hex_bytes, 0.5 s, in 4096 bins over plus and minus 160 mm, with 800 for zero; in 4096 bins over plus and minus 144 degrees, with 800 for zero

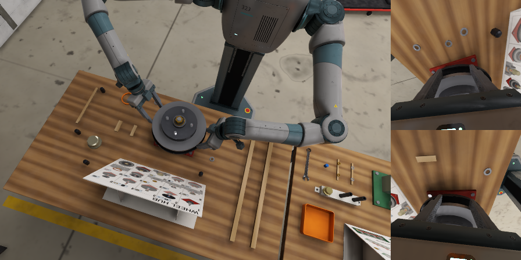R -129 949 488, 35 92 -17, 47 -1 88, 80. L 98 950 366, -33 92 19, -47 1 -88, 80. Base. Camera 1044, 6 92 39, 100 -6 0

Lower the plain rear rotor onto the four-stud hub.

82E7FE85F80080080061382E7F085580080080060A800800800
